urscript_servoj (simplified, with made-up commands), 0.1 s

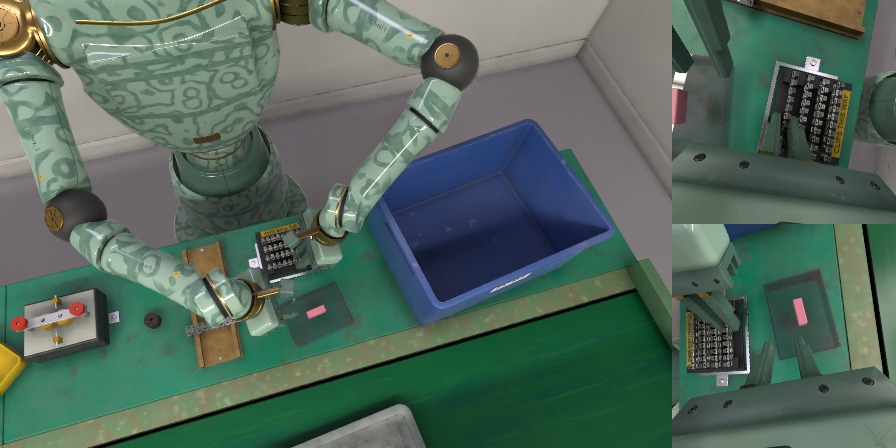R joints 75 0 -63 58 -132 90 -77, 572 88 51, -6 49 -87, 99 13 0, 29. L joints 108 42 -125 106 -86 42 -51, 478 136 23, 0 -45 -90, -100 0 1, 11. Torso joints 238. Base. Camera 831 98 930, -41 13 -90, 27 96 2
right: servoj([1.3012, 0.0079, -1.0957, 1.0208, -2.3030, 1.5788, -1.3361])
right: rq_move(187)
left: servoj([1.8803, 0.7398, -2.1844, 1.8485, -1.5075, 0.7363, -0.8828])
left: rq_move(229)
set_torso([0.238])
set_base([0.000, 0.000, 0.0000])

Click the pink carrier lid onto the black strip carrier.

right: servoj([1.2795, 0.1309, -1.0610, 1.2267, -2.3321, 1.6692, -1.3001])
left: servoj([1.9176, 0.7486, -2.1767, 1.8674, -1.4967, 0.7691, -0.8845])
left: rq_move(204)
set_torso([0.240])
set_base([0.000, 0.000, -0.0001])
